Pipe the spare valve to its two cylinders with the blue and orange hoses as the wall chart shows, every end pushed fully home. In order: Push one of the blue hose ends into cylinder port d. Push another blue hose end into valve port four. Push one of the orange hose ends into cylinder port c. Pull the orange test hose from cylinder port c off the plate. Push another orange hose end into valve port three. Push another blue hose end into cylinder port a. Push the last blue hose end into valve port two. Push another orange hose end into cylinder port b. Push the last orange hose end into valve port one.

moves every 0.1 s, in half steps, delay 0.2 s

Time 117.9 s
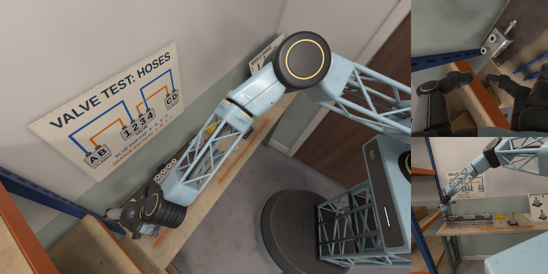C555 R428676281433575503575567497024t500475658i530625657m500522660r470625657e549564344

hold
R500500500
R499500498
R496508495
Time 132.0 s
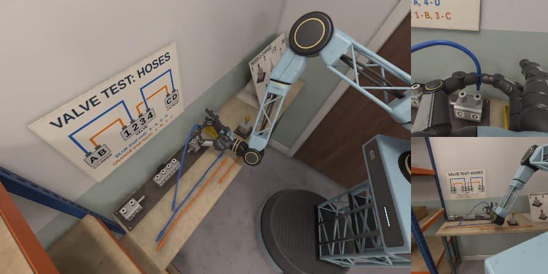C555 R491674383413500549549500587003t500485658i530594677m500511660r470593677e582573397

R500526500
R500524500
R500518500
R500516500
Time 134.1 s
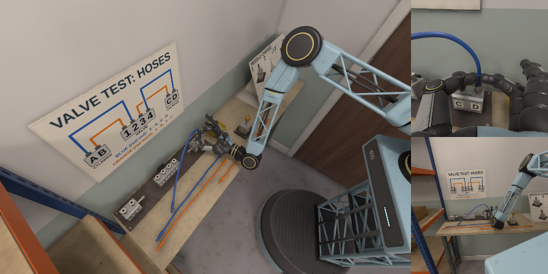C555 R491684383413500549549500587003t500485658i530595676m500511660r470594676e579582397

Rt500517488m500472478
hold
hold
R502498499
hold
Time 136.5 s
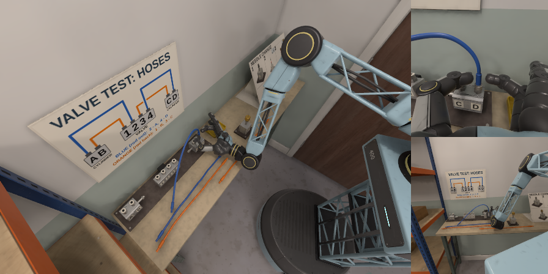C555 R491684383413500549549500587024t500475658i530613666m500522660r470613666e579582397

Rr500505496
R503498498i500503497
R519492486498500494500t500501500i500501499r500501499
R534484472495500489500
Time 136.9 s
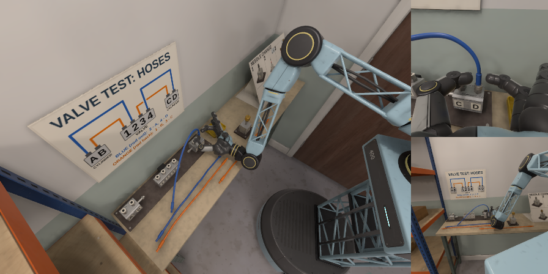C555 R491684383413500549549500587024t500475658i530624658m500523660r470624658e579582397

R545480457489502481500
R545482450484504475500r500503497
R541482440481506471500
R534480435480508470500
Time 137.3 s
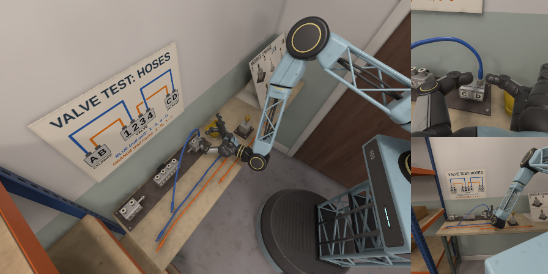C555 R498681376414511549550500587024t500475658i530625657m500523660r470622660e581576397

R525480429479510471500
R515480422479514471500
R503478413481520474500
R488476407482526479500
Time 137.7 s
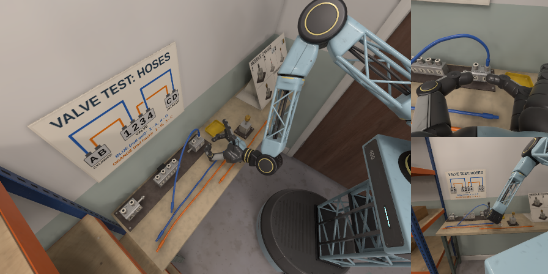C555 R505678363421534551555502584024t500475658i530625657m500523660r470622659e583564395

R473478403484530482500
R461482402487532485500
R451490402488534487500
R443496403486534488500e431542429
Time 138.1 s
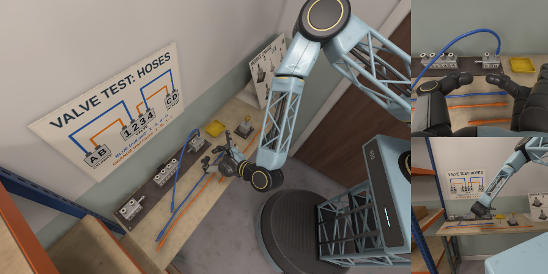C555 R502674345437551559569502572024t500475658i530625657m500523660r470622659e575559385

R440506405486534488500e432550428
R436512410486532488500e437556427
R434522414485530486500e441560427
R434528420484528485500e447564428
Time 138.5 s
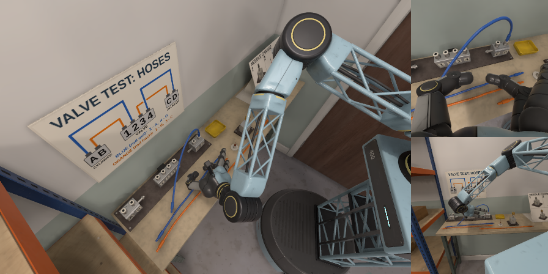C555 R492674326457561566584502554024t500475658i530625657m500523660r470622659e561566371

R433536425484526485500e451566427
R432540428484526485500e456570426
R434548434482524486500
R437550442482520486500
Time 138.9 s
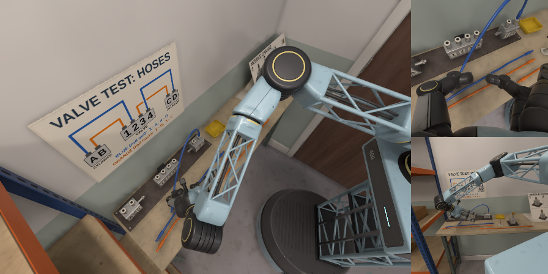C555 R479681310478572566594496535024t500475658i530625657m500523660r470622659e550579355

R448552456485516489500
R459548471487512492500
R474540492492508496500
R485530503
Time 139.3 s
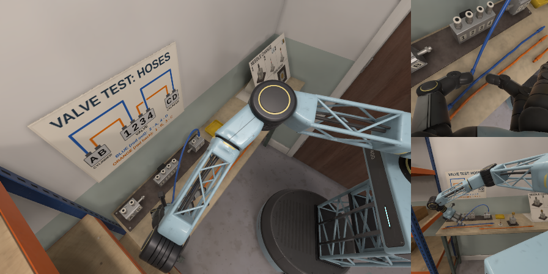C555 R467691299496581559597489521024t500475658i530625657m500523660r470622659e543593340

R495516506498500501500
hold
hold
R500500500
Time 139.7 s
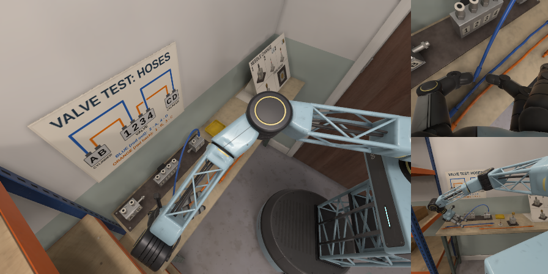C555 R465697299499582557597488519024t500475658i530625657m500523660r470622659e542599336

Rm500499500r500502498
R498506504497504500500t500501499m500498499
R497514510496512498500t500503499i500496503m500495498r500500499
R496524515496514498500t500501499i500499500m500498499r500503497
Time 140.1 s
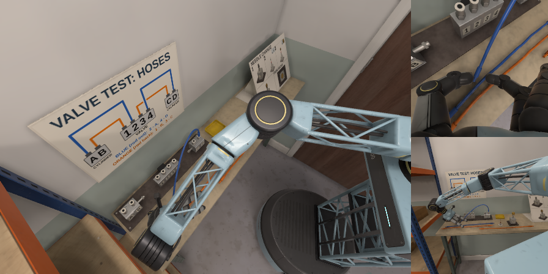C555 R465697299499582557597488519023t500475658i530625657m500522660r470622659e542598337

R497528517497510500500t500502499i500497502m500496498r500502498
R500526517498506501500t500500501i500503498m500502501r500503497
R501522514r500503497
R500514510r500503497
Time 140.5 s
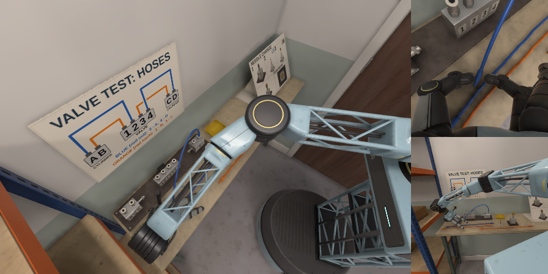C555 R464701301504584555599488512018t500477657i530622659m500519659r470620661e542602336

R501506504r500506494
hold
hold
Rt500501500
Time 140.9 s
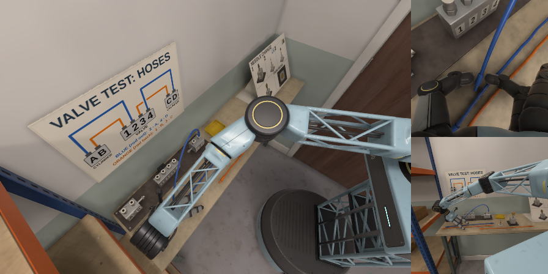C555 R464704303504584554599488511021t500477658i530625657m500521660r470618663e542604337

Rt500504500m500497500
Rt500505500m500495500
Rt500505500
Rt500504500m500495500
Rt500503500m500495500
Rt500499500m500499500
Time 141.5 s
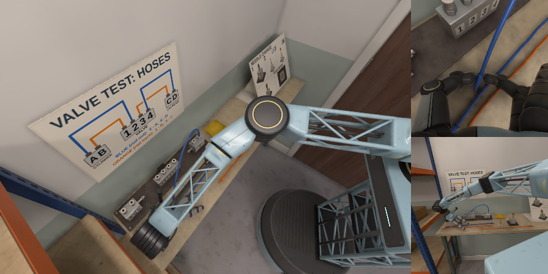C555 R464704303504584554599488511013t500481658i530625657m500517660r470619662e542604337

Rt500501498i500499501m500496498r500505496
Rt500504496i500495505m500493495r500501499
Rt500506496i500491508m500490494r500496503
Ri500491507r500492506
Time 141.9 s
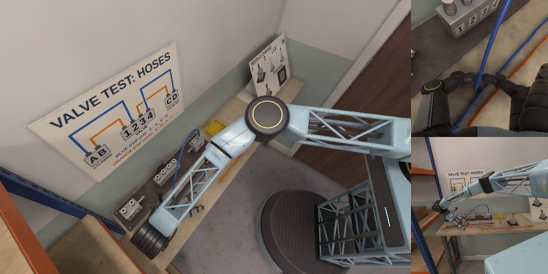C555 R464704303504584554599488511010t500482658i530625657m500515660r470619662e542604337

Rt500506497i500492506m500491496r500493505
Ri500492506r500497502
Rt500507497i500492505r500499500
Ri500492505m500491496
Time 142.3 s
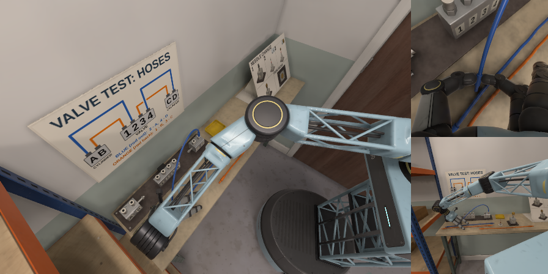C555 R464704303504584554599488511007t500483657i530615665m500513658r470609669e542604337

Ri500494504r500502499
R500496500t500509496i500494503m500487493r500504497
R500478503504496502500t500514492i500496502m500478486r500505497
R499458506509492506500t500517489i500498501m500473482r500504497
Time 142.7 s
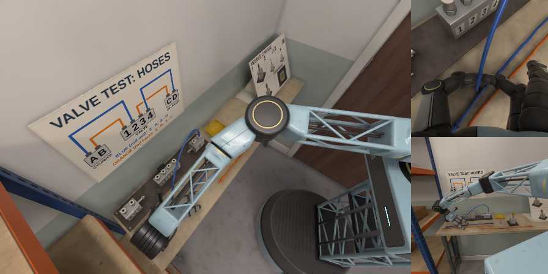C555 R464704303504584554599488511006t500484657i530606671m500513659r470605672e542604337

R499444513515486511500t500517489i500496502m500473482r500503498e503458515
R500442520519482513500t500518489
R502446526523480515500
R502452526526480515500i500497501
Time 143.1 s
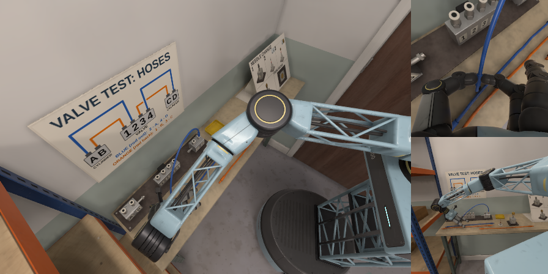C555 R464697304498581559598491516004t500485657i530602673m500512658r470606672e542598339

R502460526526478515500
R503464528526478515500i500497501m500473482
R505470531525478517500
R505474531525478517500
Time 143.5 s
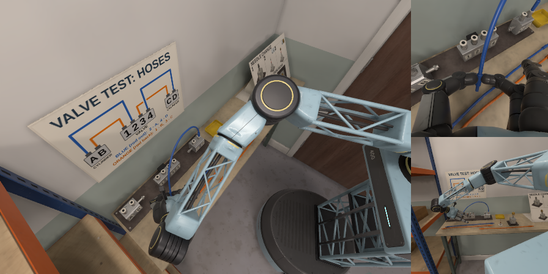C555 R464688309482570569596497527004t500485657i530597675m500512659r470606672e544588342

R504478532525478517500
R506482532525478517500
R508482534526478518500
R507484537526478518500e508484514
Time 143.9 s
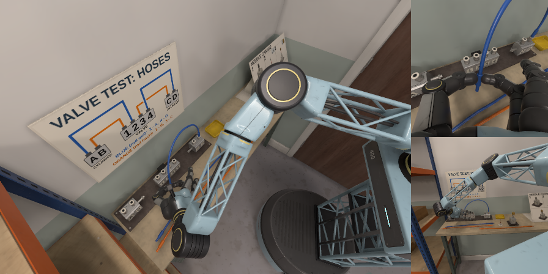C555 R464681316461552576590503544004t500485657i530595676m500512659r470606672e545580344

R505484541523478518500e508486514
R506486545523478518500
R510484550526476518500
R510482554525476517500
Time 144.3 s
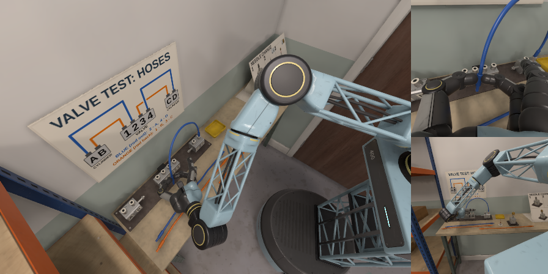C555 R465677323443533575581505559004t500485657i530595676m500512659r470606672e547576346

R506482562525478517500
R503486568522480516500
R493494568518484514500
R485502561514488509500
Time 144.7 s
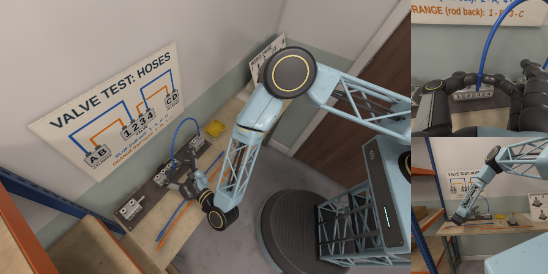C555 R466673334429513569570503572004t500485657i530595676m500512659r470606672e549572349

R482510546509492506500
R483512527
R489506513
R496504505500500500500
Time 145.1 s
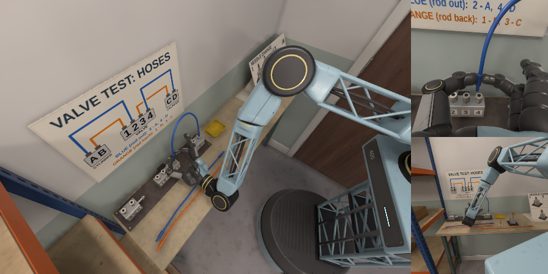C555 R463673346422501562562500578004t500485657i530595676m500512659r470606672e550573353

hold
hold
hold
R500506500506500498500
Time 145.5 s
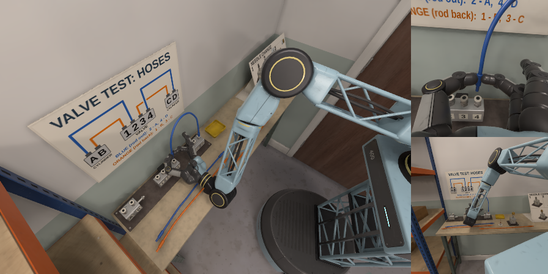C555 R462674348422500562562500578004t500485657i530595676m500512659r470606672e550574353

R500514500511500495500
R500520500512500493500
R500520500511500494500
R500520500
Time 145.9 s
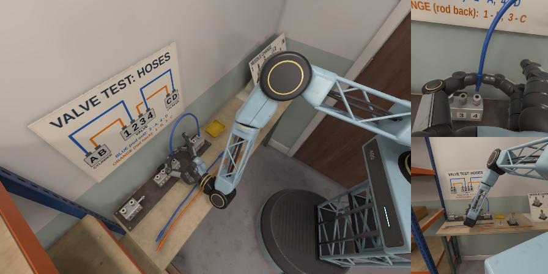C555 R462676348422499562562496578004t500485657i530595676m500512659r470606672e549575352

R500518500
R500514500
R500514500
R500514500
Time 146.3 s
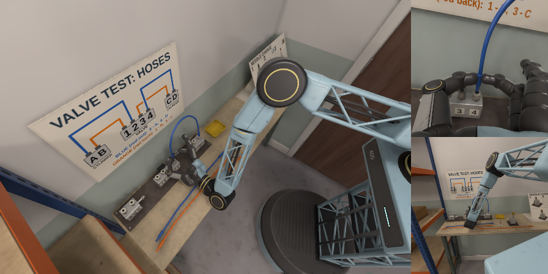C555 R462680348422498562562491578004t500485657i530595676m500512659r470606672e548579350

R500514500
R500514500
R502516499
R500516500
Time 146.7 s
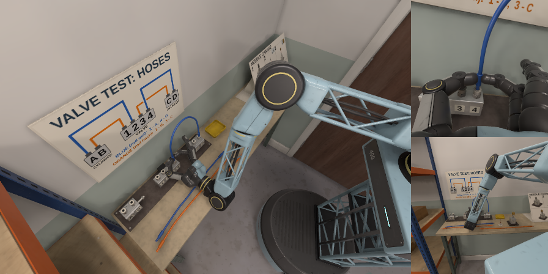C555 R462682348422498562562491578004t500485657i530595676m500512659r470606672e547581350

R500516500
R500518500
R502520499
hold
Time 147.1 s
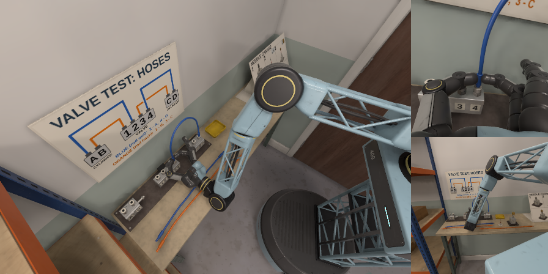C555 R462684348422498562562491578004t500485657i530595676m500513659r470606672e547583349

R500512500
hold
hold
hold
R500504500
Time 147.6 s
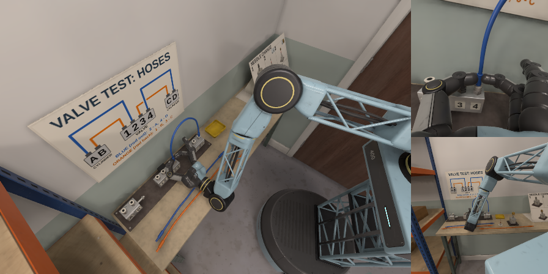C555 R462685348422498562562491578004t500485657i530595676m500513659r470606672e547584349

R500500500
R500496500
R500494500
hold
hold
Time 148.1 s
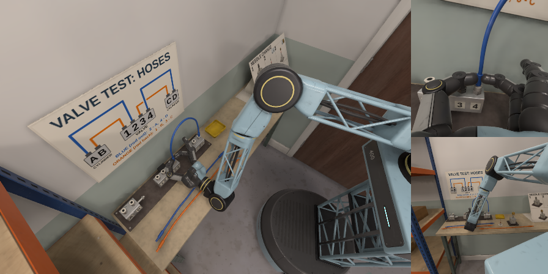C555 R462685348422498562562491578004t500485657i530595676m500513659r470606672e547583350

R500500500500500500500
hold
hold
hold
hold
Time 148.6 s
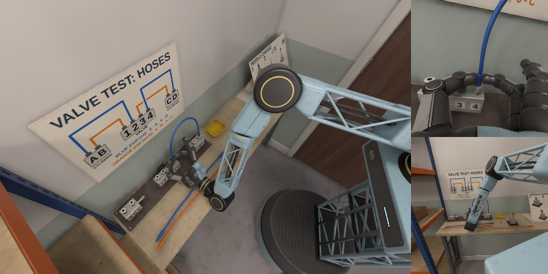C555 R462685348421498562562490578004t500485657i530595676m500513659r470606672e547583349

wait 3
Rt500512493m500479488r500501499
Rt500504498m500493497r500501500
Rt500499500m500499500
Rm500500499r500502499
Rt500499499m500500499
Rm500500499r500499501
Rt500497500m500502500r500499500
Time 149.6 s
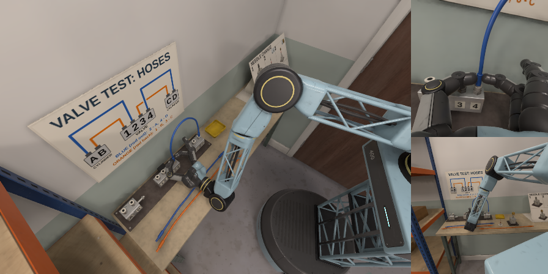C555 R462685348421498562562491578008t500483658i530595676m500515660r470606671e547583349

Rt500495500i500511494m500505500r500507496
Rt500494500i500519489m500505500r500512491
Rt500497501i500520488m500504501r500512491
Ri500518488m500501501r500516488
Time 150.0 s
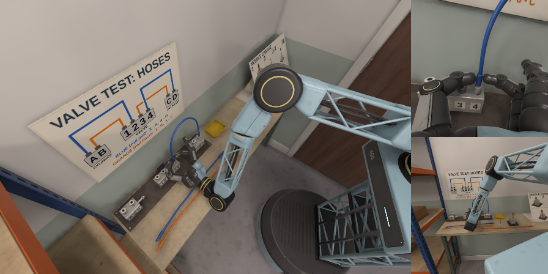C555 R462685348422498562562491578014t500480657i530600674m500518659r470605672e547583349

Ri500511492
R506498498i500508494
R524488492502498496500r500508493
R548476492501494492500r500509492
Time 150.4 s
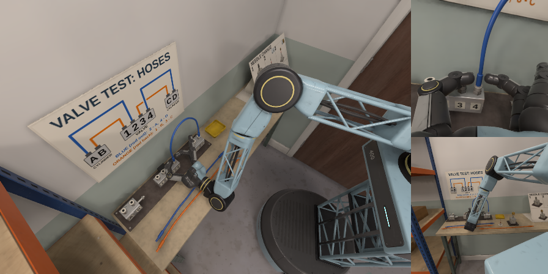C555 R462685348421498562562491578019t500478658i530620661m500520660r470616664e547583349

R576464496501490482500i500501499r500511490
R592460504501484474500r500505495
R599458514500480470500r500504496
R601460522501480467500r500503497
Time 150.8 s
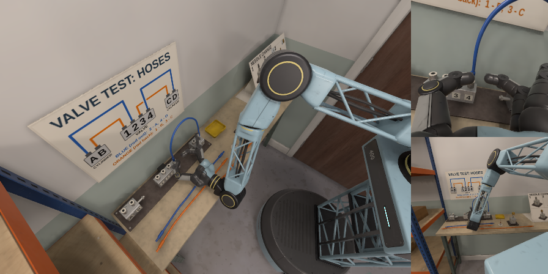C555 R472680346418505557556485582018t500478658i530624658m500520660r470622659e549575352

R597460528501478467500r500503497
R594464533501478467500r500503497
R590466538501478467500
R589470544501478464500r500503497
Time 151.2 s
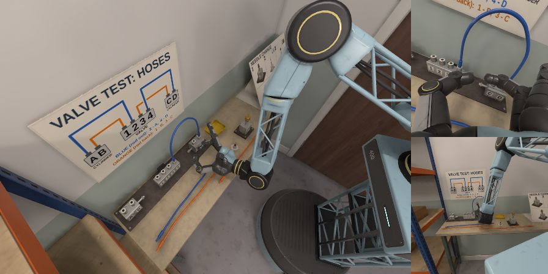C555 R492673350413523544538474589018t500478658i530624657m500520660r470621661e560551359

R589472546501478464500r500503497
R586474549501478464500r500503497
R582478554501478464500r500503497
R580482558501478464500r500503497
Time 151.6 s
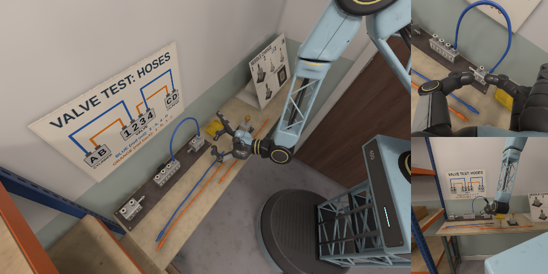C555 R507668357414540533520467592018t500478658i530624657m500520660r470619662e577529363

R580486558501478464500r500503497
R578488559501476464500r500503497
R577492560502476466500
R577498565502478466500r500505496
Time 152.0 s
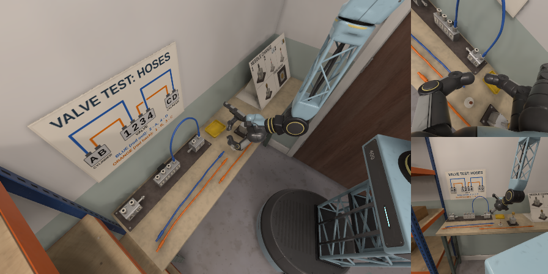C555 R526664370423560520495463593018t500478658i530624657m500520660r470617664e597511365

R577504565501478464500r500506495
R573506563501478464500
R567510560502478466500r500505496
R563514555503480470500r500505496
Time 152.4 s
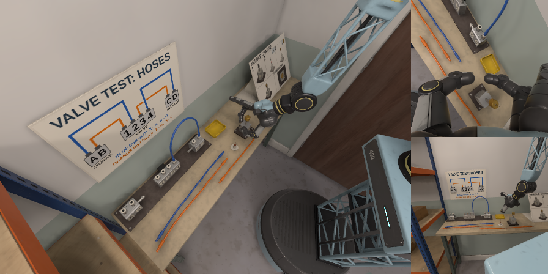C555 R539665381434574511475464590018t500478658i530624657m500520660r470618663e614501367

R556516549503484473500r500505496e558504539
R547516540502486479500r500503497e554510543
R538516532501488482500
R535518531501488482500
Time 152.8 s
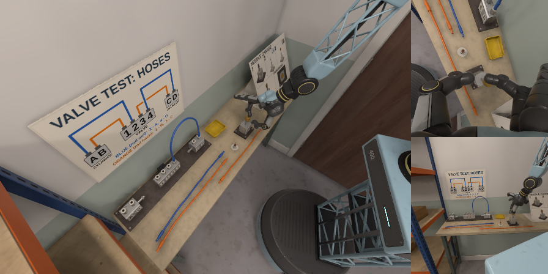C555 R554668393451587505455470584018t500478658i530625657m500520660r470623659e628500374

R542522536501488482500
R549528543502486479500e578544572
R556536546502484476500e560548565
R558546549501480472500
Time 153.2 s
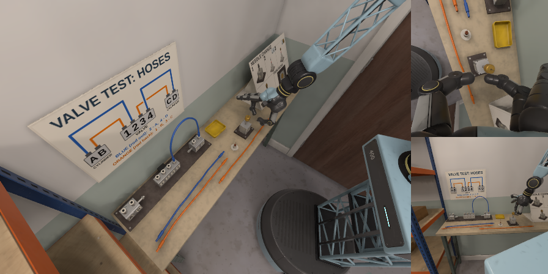C555 R562672400462593503444475579018t500478658i530625657m500520660r470624657e640505385

R565558554503480470500
R567566555505480469500
R563570548504482472500
R548566539505484476500
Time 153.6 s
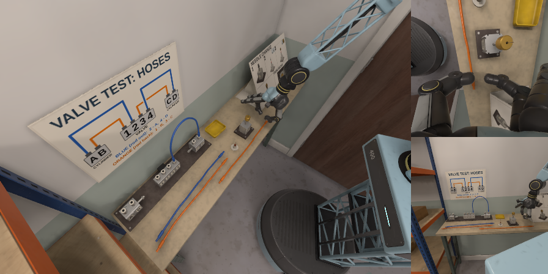C555 R573680409478598501432484571018t500478658i530625657m500520660r470624657e651516398

R538560532504488482500e469542525
R523550518503492488500
R512538509502496493500
R505520504
